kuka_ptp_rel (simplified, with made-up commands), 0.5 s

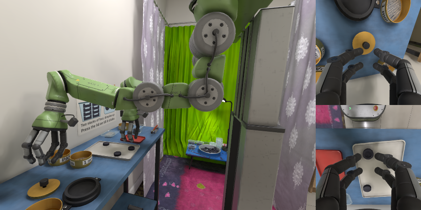R joints -37 -19 85 38 47 -130 -7, 417 54 66, 0 0 -100, -2 100 0, 27, tips 18 -22 147, 18 21 147, -18 22 146, -18 -22 146. L joints 12 3 71 30 24 -124 -60, 554 377 93, -2 33 -95, -3 94 33, 21, tips 18 19 146, 18 -19 146, -18 -19 146, -18 19 146. Torso joints 691. Base. Camera 99 698 338, 27 -95 -15, -96 -28 3

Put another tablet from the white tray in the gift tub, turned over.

R: PTP_REL {A1 -0.01, A2 -0.35, A3 -5.64, A4 2.57, A5 -3.52, A6 6.04, A7 -7.01}
R: GRIP(21.4)
R: SET_thumb({thumb_x 0.0, thumb_y 1.8, thumb_z 1.1})
R: SET_index({index_x 0.0, index_y -1.9, index_z 1.2})
R: SET_middle({middle_x 0.0, middle_y -1.9, middle_z 1.2})
R: SET_ring({ring_x 0.0, ring_y 1.4, ring_z 1.1})
L: PTP_REL {A1 0.00, A2 -0.05, A3 1.20, A4 -1.16, A5 -0.01, A6 0.01, A7 -0.01}
L: GRIP(21.3)
SET_torso({t1 -3.5})
